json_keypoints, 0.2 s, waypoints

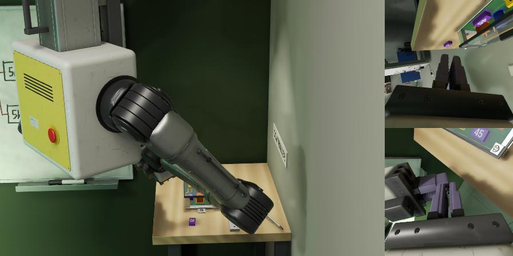R 313 115 119, 41 57 -71, 5 -79 -61, 8. L 327 145 100, 11 -69 -72, 91 -22 35, 7. Base. Camera -624 -1296 884, 56 75 -34, 80 -61 -2
{"right": {"points": [263.3, 46.3, 203.9, 312.4, 125.7, 127.3, 313.7, 103.9, 110.4]}, "left": {"points": [314.1, 227.1, 186.7, 339.5, 141.9, 105.0, 315.1, 147.8, 95.6]}, "base": [0.0, 0.0, 0.000]}

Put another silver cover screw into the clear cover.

{"right": {"points": [263.3, 46.4, 204.0, 312.6, 122.8, 125.1, 313.6, 106.7, 112.7]}, "left": {"points": [314.1, 227.2, 186.8, 343.5, 141.0, 106.6, 311.2, 148.9, 94.2]}, "base": [-0.1, 0.0, 0.000]}
